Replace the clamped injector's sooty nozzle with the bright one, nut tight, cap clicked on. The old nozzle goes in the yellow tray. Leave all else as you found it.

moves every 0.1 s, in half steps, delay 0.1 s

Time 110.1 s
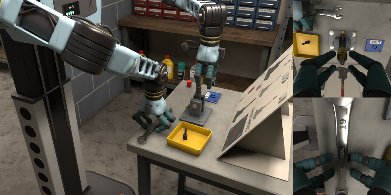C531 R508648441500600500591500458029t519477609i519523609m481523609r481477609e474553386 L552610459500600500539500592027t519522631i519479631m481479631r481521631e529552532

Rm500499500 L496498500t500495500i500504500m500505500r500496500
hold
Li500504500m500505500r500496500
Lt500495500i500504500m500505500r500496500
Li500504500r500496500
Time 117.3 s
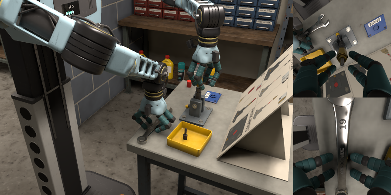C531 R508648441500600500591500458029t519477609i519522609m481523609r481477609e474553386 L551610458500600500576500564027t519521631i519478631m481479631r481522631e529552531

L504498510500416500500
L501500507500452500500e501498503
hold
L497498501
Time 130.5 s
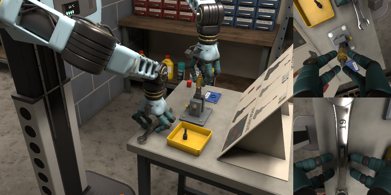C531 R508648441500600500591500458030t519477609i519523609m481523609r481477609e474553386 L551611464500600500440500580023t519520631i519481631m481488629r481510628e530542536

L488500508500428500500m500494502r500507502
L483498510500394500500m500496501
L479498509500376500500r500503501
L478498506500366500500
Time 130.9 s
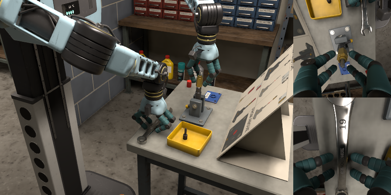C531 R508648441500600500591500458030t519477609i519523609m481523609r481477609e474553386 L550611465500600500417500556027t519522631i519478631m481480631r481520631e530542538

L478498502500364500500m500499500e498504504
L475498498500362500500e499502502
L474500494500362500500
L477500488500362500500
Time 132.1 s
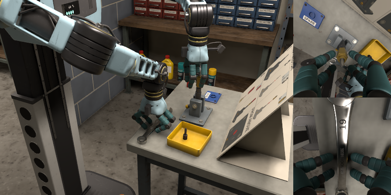C531 R508648441500600500591500458030t519477609i519523609m481523609r481477609e474553386 L543611460500600500524500403027t519522631i519478631m481479631r481521631e529547535

L511498483500362500500
L514498486500364500500
L517498490500366500500
L515500495500382500500
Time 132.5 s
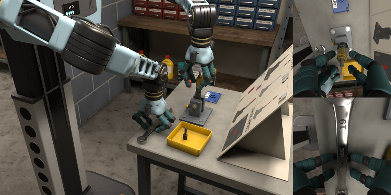C531 R508648441500600500591500458030t519477609i519523609m481523609r481477609e474553386 L545611457500600499587500450027t519522631i519478631m481479631r481521631e529549532

L513500499500402500500
L506498500500438500500
L503498499
hold
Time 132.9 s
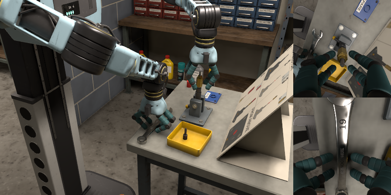C531 R508648441500600500591500458030t519477609i519523609m481523609r481477609e474553386 L548611457500600499600500508027t519522631i519478631m481479631r481521631e529550531

hold
hold
L496498500501514498500t500494500i500506500m500505500r500495500
L493498501501528498500
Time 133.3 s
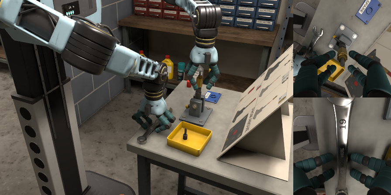C531 R508648441500600500591500458030t519477609i519523609m481523609r481477609e474553386 L548611456500600499599500512027t519522631i519478631m481479631r481521631e529550531

L494500500501526498500t500494500i500506500m500505500r500495500
L496500500500516500500t500496500i500505500m500505500r500495500
Lt500494498i500508497m500507498r500493498
Lt499486493i500521490m500519491r500481491
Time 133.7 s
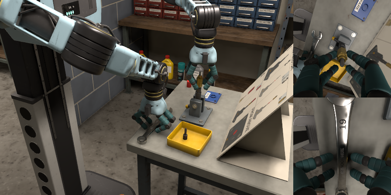C531 R508648441500600500591500458030t519477609i519523609m481523609r481477609e474553386 L547611457500600500600500499016t519516632i519484632m481485631r481515631e529550531

Lt499479489i500530483m500526485r500473485
L496498500500506500500t500483492i500526487m500518490r500482490
L492498499500532500500t500483493m500513493r500486493
L487496501500566500500r500487493
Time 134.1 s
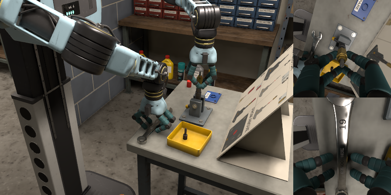C531 R508648441500600500591500458030t519477609i519523609m481523609r481477609e474553386 L547611457500600500600500497013t519514630i519485631m481494627r481505627e529550531

L481498505500602500500
L479498509501624498500
L480498513501636498500t500484493i500524488m500512494
L481498516500640500500r500488494
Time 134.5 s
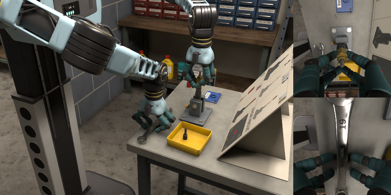C531 R508648441500600500591500458030t519477609i519523609m481523609r481477609e474553386 L545611457500600500582500443013t519514631i519485631m481494627r481505627e529549532

L485498520500642500500t500485494i500523490m500511495r500489495
L489498521500642500500i500523489
L495498524500642500500
L499498523500642500500t500486494i500521490m500509495r500491495
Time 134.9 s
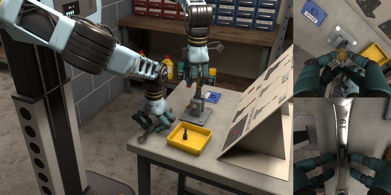C531 R508648441500600500591500458030t519477609i519523609m481523609r481477609e474553386 L543611461500600499513499401013t519514631i519485631m481494627r481505627e529547535

L504498523500642500500t500488495i499519491m500508496r500492496e500482515
L509498521500644500500
L512498518500642500500t500487495i499520491
L516498515500642500500i499521491m500509496r500491496
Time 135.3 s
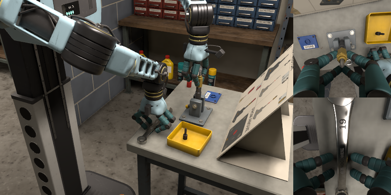C531 R508648441500600500591500458030t519477609i519523609m481523609r481477609e474553386 L544611464499600500435499424013t519515631i519485631m481494627r481506628e529545539

L518498509500642500500
L519498506500642500500
L522498500500642500500i499519491m500508496r500492496
L519498495499638497500t500488495i499518492m500507496r500493496
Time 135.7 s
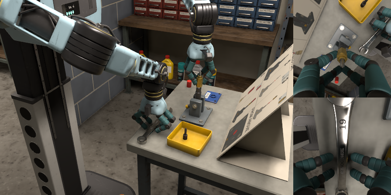C531 R508648441500600500591500458030t519477609i519523609m481523609r481477609e474553386 L547611466499600500400499496013t519515631i519485631m481494628r481506628e529543539

L515498495499610497500
L509498495498578499500
L503498497500542500500t500487495i499520491m500509496r500491496
Lt500486495i499521491
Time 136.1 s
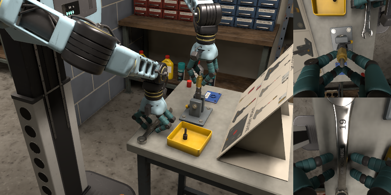C531 R508648441500600500591500458030t519477609i519523609m481523609r481477609e474553386 L550611465500600500416500555013t519515631i519485631m481494627r481506627e530543538

L498498499i499521490m500510495r500490495
Li499521490r500491495
Lt500487495i499520491m500508496r500492496
Li499519492m500507497r500493497
L498498499500508500500t500489496i499518493m500506497r500494497
L501498498500522500500i499517493
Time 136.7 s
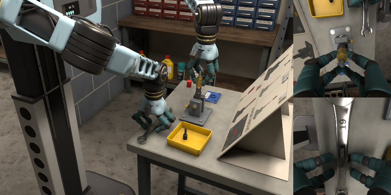C531 R508648441500600500591500458030t519477609i519523609m481523609r481477609e474553386 L550611465500600500419500559013t519515631i519485631m481494628r481506628e530543538

L502498496500534500500i499517493m500505497r500495497
L502498494500538500500t500490496i499516493m500505498
L502498494500532500500i499516493r500495498
Lt499489496i499517493
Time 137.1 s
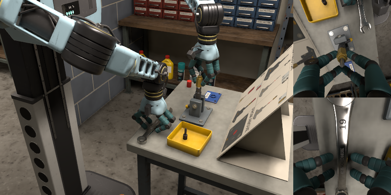C531 R508648441500600500591500458030t519477609i519523609m481523609r481477609e474553386 L551611465500600500431500572014t520515631i519485631m481494628r481506628e530543537

Lt499488496i499518492m500507497r500494497
hold
hold
R498500499t500505500i500495500m500495500r500505500 Lt499494498i500509497m500503499r500497499
R498502499 Lt500500499i500499500m500499500r500500501
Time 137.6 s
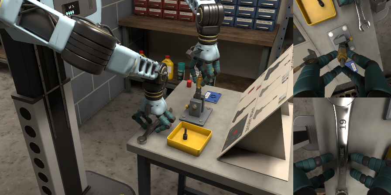C531 R508648441500600500591500458029t519477609i519523609m481523609r481477609e474553386 L551611465499600500435500576014t520515631i519485631m481494628r481506628e530542537

Rt500505500 L496498498501502498500t500502500i500498500m500498500r500502500
Rt500505500i500495500m500495500r500505500 L498496499t500504500i500496500m500496500r500504500
Rt500505500i500495500m500496500r500504500 L497480501t500508500i500492500m500489501r500511501
Rt500505501m500496501r500504501 L497460501t499508500i500492500m500488502r500513502
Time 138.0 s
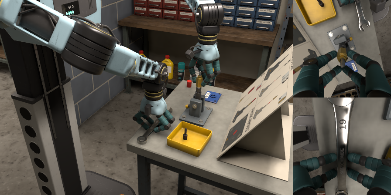C531 R508648441500600500591500458017t519484609i519517609m481517609r481483609e474553386 L551611464500600500435500576021t520519631i519482631m481491628r481509628e530542537

Rt500500501i500499500m500500501r500500501 L498428499t499504499i500495499m500489502r500512502
Rt500504496i500493495m500493495r500507495 L497406501500498500500t499500500i500499500m500492502e503460503
Rt500509492i500485489m500486489r500514489 L497404514500488500500r500505501e500458517
Rt500512489i500481484m500482484r500518484 L494418530500474500500e495466528
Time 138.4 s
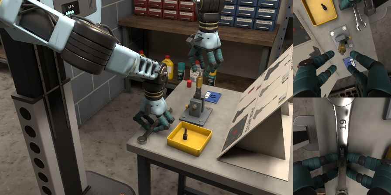C531 R508648441500600500591500458014t519486608i519516608m481515608r481485608e474553386 L551599465500600500435500576032t519524631i519476631m481479630r481521630e530539538

Rt500509493i500484488m500485488r500516488 L489448558500452500500e487476553
Rt500507496i500488492m500489493r500512493 L489474580501432503500e475488572
R496494498t500508495i500487491m500488492r500512492 L486496594501416503500
R496484498m500488491r500513491 L484508597501410503500m500499500
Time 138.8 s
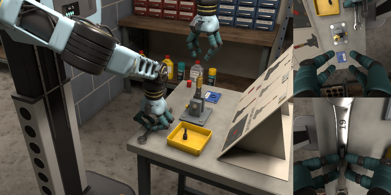C531 R508648441500600500591500458009t519487606i519513607m481512606r481487606e474553386 L550590474501600500416501555031t519523631i519476631m481477631r481523631e528534546

R496464498i500486489m500487490r500513490 L481522594502408501500
R498442499t500509493i500485488m500486489r500514489 L479532589502408501500
R496412494500504500500 L480544581502410501500
R492388488500508500500e496432466 L481554572500410500500
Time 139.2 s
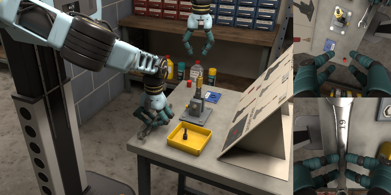C531 R508641441500600500591500458009t519487607i519513607m481512607r481487607e474550384 L547594490500600500400500504031t519523631i519476631m481476631r481523631e521534560

R486376471500518500500e482426448 L484560567500410500500
R481380456500528500500e472428441 L483562564500410500500
R497398445499538502500 L483564562502412501500
R518420445499544502500 L482562560502412501500
